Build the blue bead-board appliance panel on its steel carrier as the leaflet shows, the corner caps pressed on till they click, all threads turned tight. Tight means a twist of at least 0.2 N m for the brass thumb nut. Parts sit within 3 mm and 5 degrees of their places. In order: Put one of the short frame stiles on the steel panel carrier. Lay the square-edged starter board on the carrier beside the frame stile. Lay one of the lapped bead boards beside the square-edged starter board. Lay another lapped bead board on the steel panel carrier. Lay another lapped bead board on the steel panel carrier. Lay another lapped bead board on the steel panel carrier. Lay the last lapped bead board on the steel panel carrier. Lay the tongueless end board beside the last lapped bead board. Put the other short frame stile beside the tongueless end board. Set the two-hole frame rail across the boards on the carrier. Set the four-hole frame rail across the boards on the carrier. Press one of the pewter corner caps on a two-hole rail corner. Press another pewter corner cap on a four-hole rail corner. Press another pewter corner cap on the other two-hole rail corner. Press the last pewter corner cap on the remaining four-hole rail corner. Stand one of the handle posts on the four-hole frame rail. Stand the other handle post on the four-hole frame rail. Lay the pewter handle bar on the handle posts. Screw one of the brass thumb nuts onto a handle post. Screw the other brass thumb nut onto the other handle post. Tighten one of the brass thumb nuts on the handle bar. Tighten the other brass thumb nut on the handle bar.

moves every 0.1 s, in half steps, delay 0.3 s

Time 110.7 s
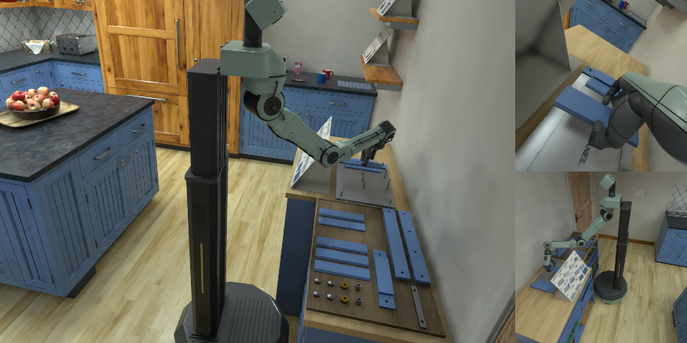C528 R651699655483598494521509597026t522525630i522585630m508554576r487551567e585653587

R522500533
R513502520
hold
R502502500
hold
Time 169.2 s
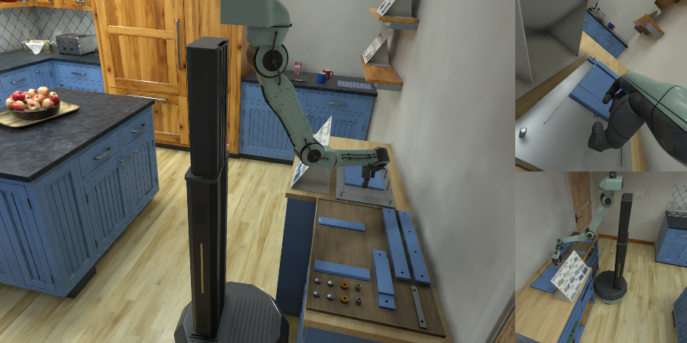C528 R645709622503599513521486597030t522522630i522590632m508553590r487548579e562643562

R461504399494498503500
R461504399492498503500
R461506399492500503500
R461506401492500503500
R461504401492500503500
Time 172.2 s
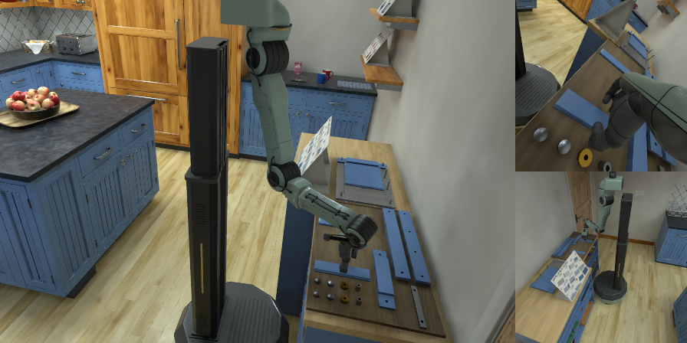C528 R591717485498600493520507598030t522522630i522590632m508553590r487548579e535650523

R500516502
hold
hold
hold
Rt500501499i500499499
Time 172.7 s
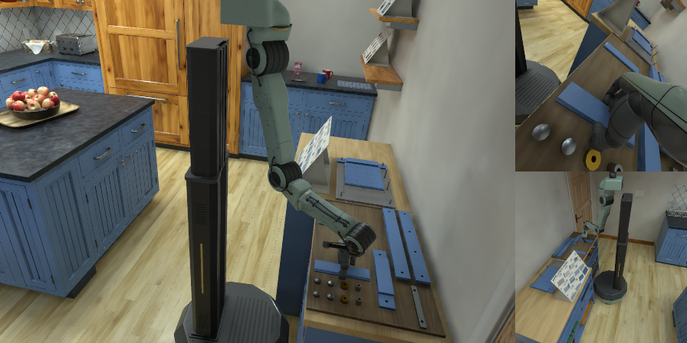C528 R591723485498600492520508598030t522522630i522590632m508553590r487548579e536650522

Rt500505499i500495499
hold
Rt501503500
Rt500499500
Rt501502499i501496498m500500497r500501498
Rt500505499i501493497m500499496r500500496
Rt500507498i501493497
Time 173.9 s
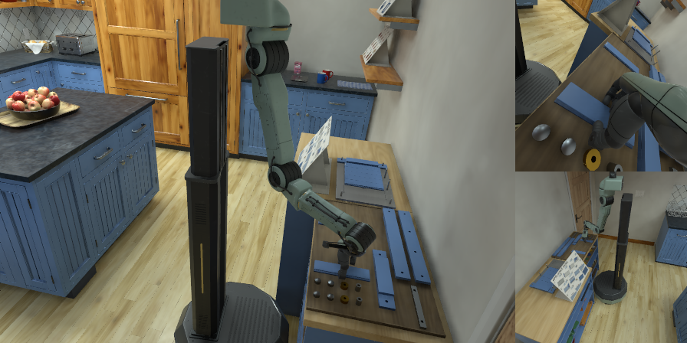C528 R591723485498600492520508598025t522525629i522586630m508552585r487548575e536650522

R500498500
R503476506m500500497r500501497
R509454517
R526452544m500501498r500501498
R542462572
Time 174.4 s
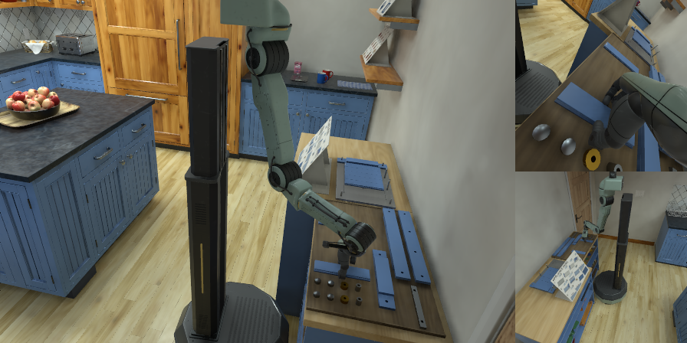C528 R591723485498600492520508598025t522525629i522586631m508552579r487549570e536650522

R551476589m500502499r500502499
R556486594
R556492596
R556496594
R556498596
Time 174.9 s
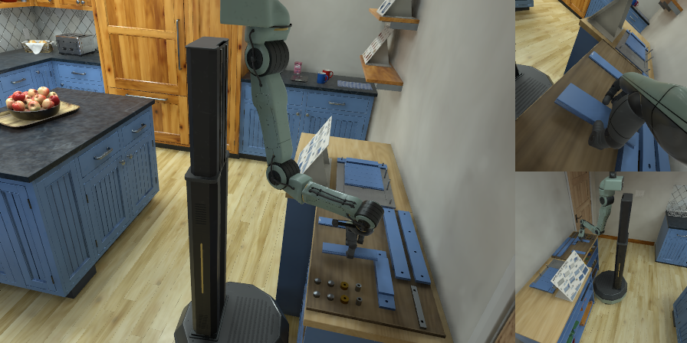C528 R601712501498600491520509598026t522525629i522586631m508554576r487551568e535652529

R554500596
R551500597
R551498599
R549498599
R545500602502502498500
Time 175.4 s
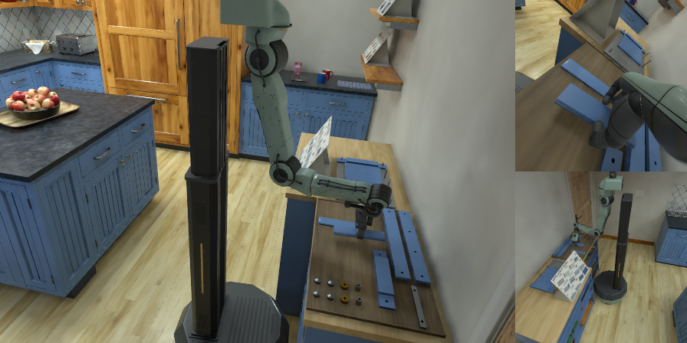C528 R616712528497600491520509598026t522525629i522586631m508554576r487552567e538652537

R541500603
R539500603
R540500605
R536500606
R532498606
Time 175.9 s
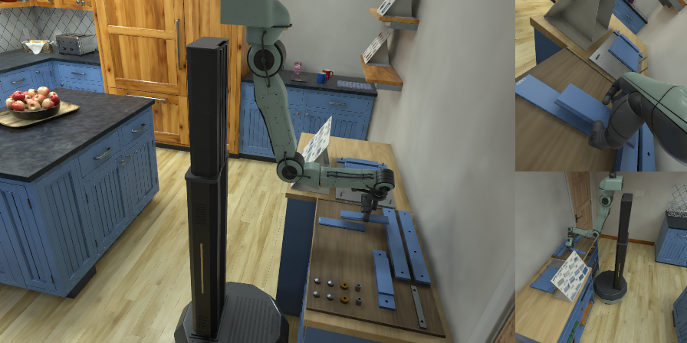C528 R630712558497600491521509597026t522525629i522586631m508554576r487552567e545651544

R532498606
R530500607
R528500607
R528504607
R529506605502502500500
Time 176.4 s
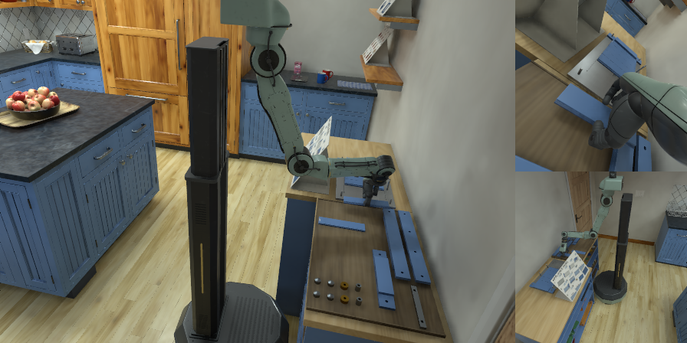C528 R639712588497600491521509597026t522525629i522586631m508554576r487552567e553648553

R529512601
R528518593
R522524569
R516528546
R508518523
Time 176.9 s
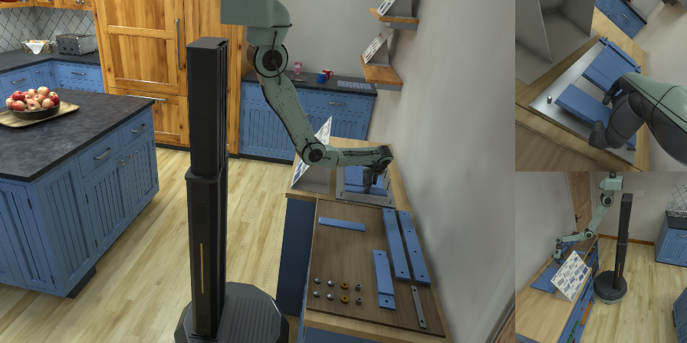C528 R645714613497600491521509597026t522525629i522586631m508554576r487552567e563642562

hold
hold
hold
R502504500506500499500
R504510499508500501500
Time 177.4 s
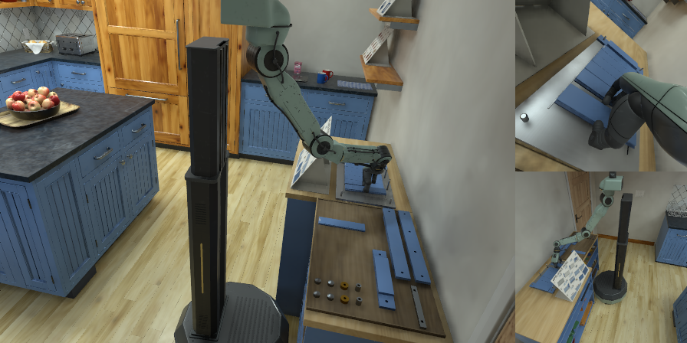C528 R648719622497600492522509597026t522525629i522586631m508554576r487552567e570636568

R504510499506500501500
R500508500
R496506501
R494504501500500502500
R496504501501500504500
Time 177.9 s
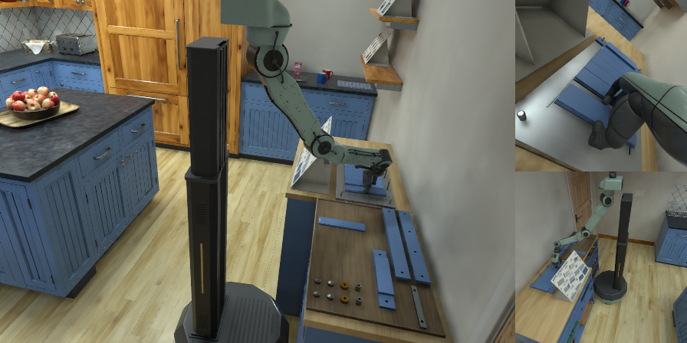C528 R649721622497600496522504598026t522525629i522586631m508554576r487552567e571636567

R500504500501500506500
hold
R498500500
hold
hold
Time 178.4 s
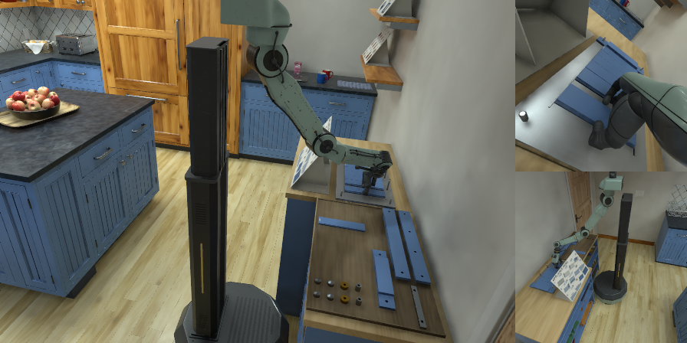C528 R648722622494600497522504598026t522525629i522586631m508554576r487552567e573634568

Rt500506498i501493498
R498500500502498500500t500502499i500497499
R498498500506498497500t500499500i500501500
R500498500509500494500
R501498504511500494500t500498500
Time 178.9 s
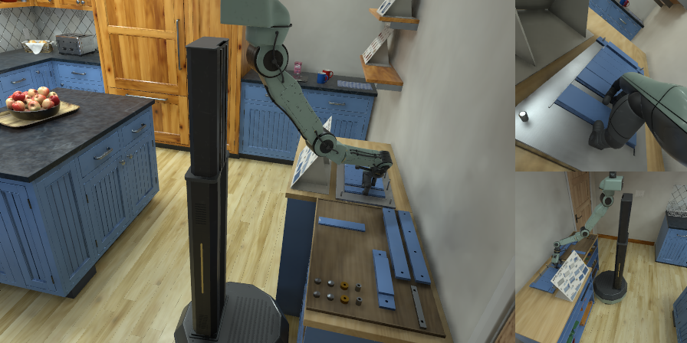C528 R648722622494600497521504598026t521525629i522586631m508554576r487552567e573635568

R503496508513500494500t500498500i500502500
R504496512515500491500t500498500i500502500
R505498515515500491500
R505498515511502494500
R505496515510502496500
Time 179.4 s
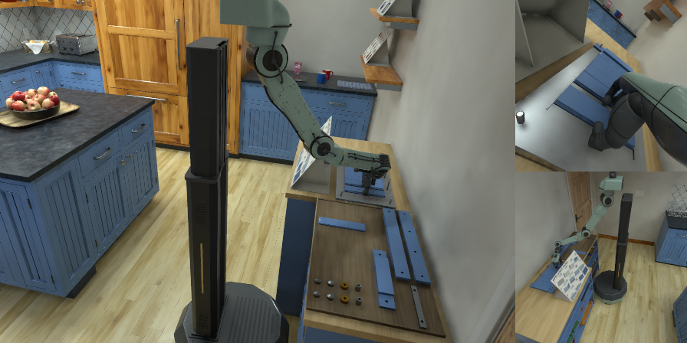C528 R648721624499600507521493598029t521523629i522588631m508554576r487552567e571637566

R503498516
R502500512
R503500508
R503500504
R500500502
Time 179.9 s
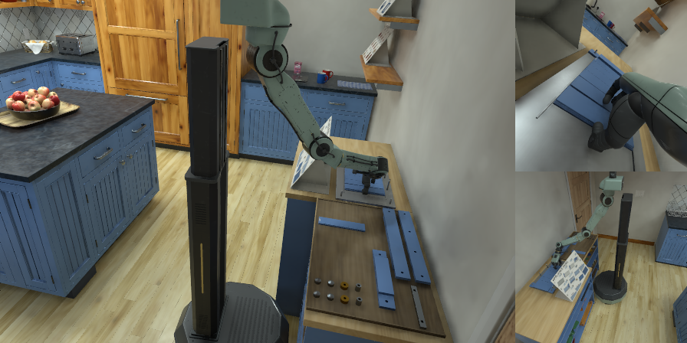C528 R650721628503599515521484596030t521522629i522589631m508554576r487552567e570637565

hold
R499498496
R499496494
R499496496i500501500m500499504r500498504
R500498498t500501500m500498508r500499506
Rm500498509r500499506
